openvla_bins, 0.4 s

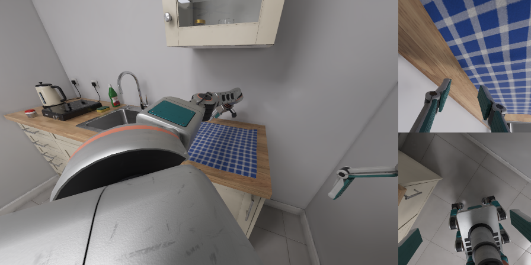R 316 170 219, 0 86 51, 41 47 -78, 144. L 111 -115 1007, -39 39 83, -80 31 -52, 50. Camera 1391, 0 -86 -51

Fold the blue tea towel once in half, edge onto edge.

128 128 128 128 128 128 255 126 131 129 118 138 126 89
